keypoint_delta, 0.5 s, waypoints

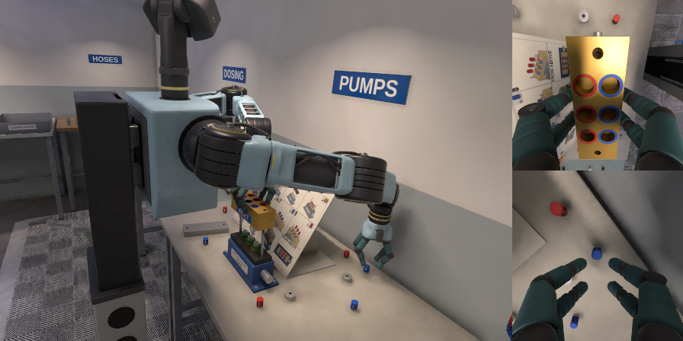R 378 547 815, 0 100 0, 98 0 -18, 28, tips 19 -22 131, 19 22 131, -19 22 131, -19 -22 131. L 11 391 831, 0 100 0, -87 0 -49, 49, tips 19 33 131, 19 -33 131, -19 -32 131, -19 33 131. Base. Camera 1410, 2 32 95, 100 -5 0

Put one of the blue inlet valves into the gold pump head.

R498532501504500499496500501t500500500i500500500m500500500r500499500 L500506498513501511488500495t500473493i499543481m499542481r499458482 B500500500
